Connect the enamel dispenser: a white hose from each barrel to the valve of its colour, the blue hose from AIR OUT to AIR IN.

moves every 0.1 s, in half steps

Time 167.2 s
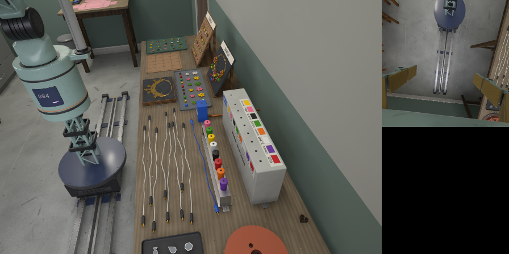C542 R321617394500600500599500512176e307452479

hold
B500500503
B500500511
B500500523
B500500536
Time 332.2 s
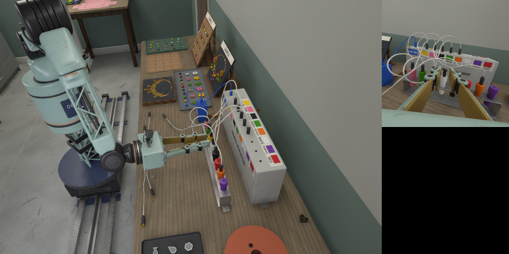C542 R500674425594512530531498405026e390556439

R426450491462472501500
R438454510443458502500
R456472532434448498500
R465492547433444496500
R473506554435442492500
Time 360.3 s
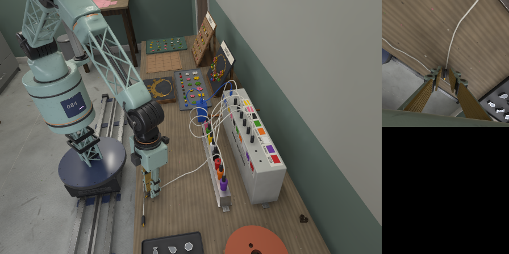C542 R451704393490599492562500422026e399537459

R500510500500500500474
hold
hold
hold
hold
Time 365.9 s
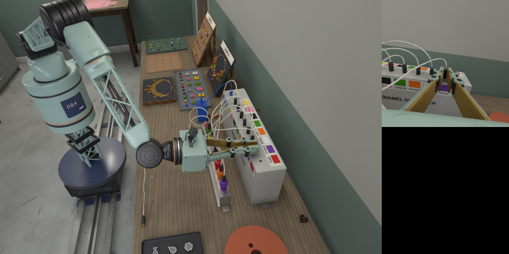C542 R542657398598512513513500401011e404562447

R500498500
hold
hold
R500498500501500498515
hold
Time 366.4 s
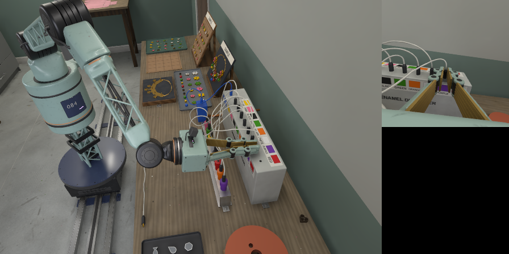C542 R542657398598512513513500401011e404562447

hold
hold
hold
hold
R487496499
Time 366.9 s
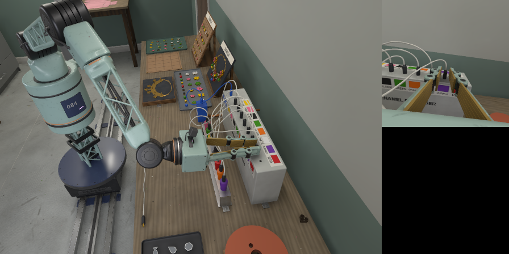C542 R542657399598512513514501401026e404562447

R465490496
R439482490499498502500
R419478487495496504500
R406476487488488509500
R401476484478478517500
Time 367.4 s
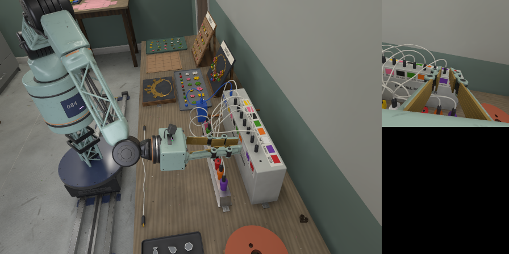C542 R523652396597516516517495402026e394552444

R400484481469468526500
R399492478462462533500
R401504472458460536500
R404518467457458537500
R407530464457458537500
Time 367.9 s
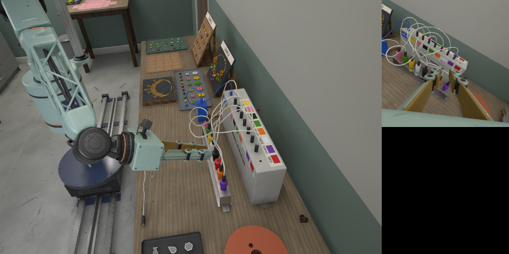C542 R498653389580550533551472419026e379540440

R413540463457460537500
R416544465456462535500
R419546464455462536500
R418546466455462536500
R418546466454462538500
